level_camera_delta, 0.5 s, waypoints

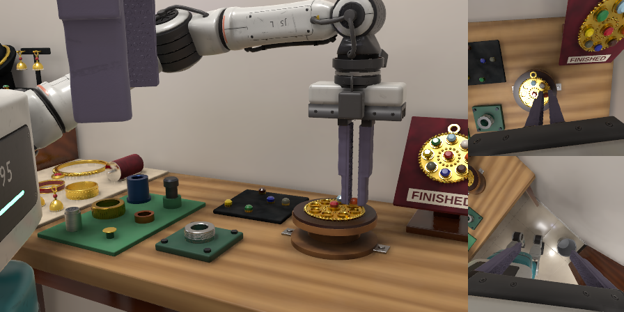R -63 28 301, 0 100 0, 5 0 -100, 128. L 171 251 742, 0 100 0, 91 0 -42, 12. Base. Camera 331, -1 24 97, 100 3 0

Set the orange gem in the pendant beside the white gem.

R500500500 L500511500500500500488 B500500500
